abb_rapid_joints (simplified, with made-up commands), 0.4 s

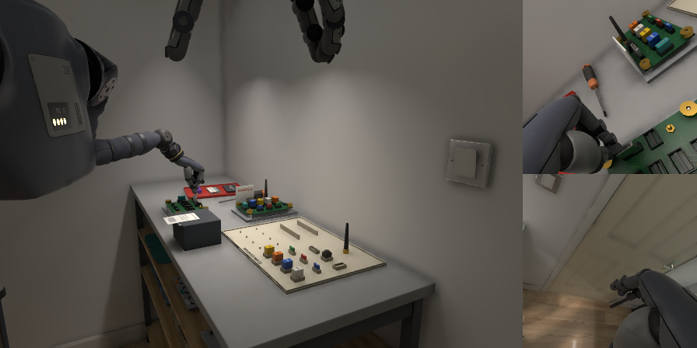R joints 118 73 -77 131 91 -95 58, 400 -270 454, 0 0 -100, 100 0 0, 96, tips 15 -12 123, 21 106 124, 4 106 125, -13 107 122, -28 104 102. L joints -37 38 62 84 68 -62 -30, 224 713 73, 0 -1 -100, -92 -38 0, 0, tips 8 -47 122, 19 -45 124, 6 -43 74, -10 -40 66, -22 -39 60. Torso joints 820. Base. Camera 390 -574 414, 6 97 -21, 100 -6 0
T_ROB_R: MoveAbsJ [118.3,73.4,-77.0,131.5,91.2,-95.1,57.9], v10, fine, tool0;
T_ROB_R: g_MoveTo 96.0;
T_ROB_R: Set_thumb [15.0,-12.1,123.1];
T_ROB_R: Set_index [21.1,105.6,124.2];
T_ROB_R: Set_middle [3.9,106.3,125.3];
T_ROB_R: Set_ring [-12.5,106.7,121.6];
T_ROB_R: Set_little [-28.1,104.4,102.2];
T_ROB_L: MoveAbsJ [-36.5,38.3,61.5,83.9,67.6,-62.3,-30.1], v10, fine, tool0;
T_ROB_L: g_MoveTo 0.0;
T_ROB_L: Set_thumb [8.3,-47.0,122.4];
T_ROB_L: Set_index [19.4,-44.9,123.7];
T_ROB_L: Set_middle [6.2,-43.3,74.2];
T_ROB_L: Set_ring [-9.8,-40.2,65.8];
T_ROB_L: Set_little [-21.7,-39.5,59.5];
Set_torso [819.6];
Set_base [0.0,0.0,0.0];

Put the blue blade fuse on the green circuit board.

T_ROB_R: MoveAbsJ [118.2,73.4,-77.1,131.4,91.2,-95.0,57.8], v10, fine, tool0;
T_ROB_L: MoveAbsJ [-37.1,36.2,59.3,96.1,61.5,-64.1,-18.0], v150, fine, tool0;
T_ROB_L: g_MoveTo 7.3;
T_ROB_L: Set_thumb [12.2,-31.1,124.1];
T_ROB_L: Set_index [19.1,-62.3,126.4];
T_ROB_L: Set_middle [6.3,-43.3,73.5];
T_ROB_L: Set_ring [-9.8,-40.2,65.9];
T_ROB_L: Set_little [-21.5,-39.5,59.6];
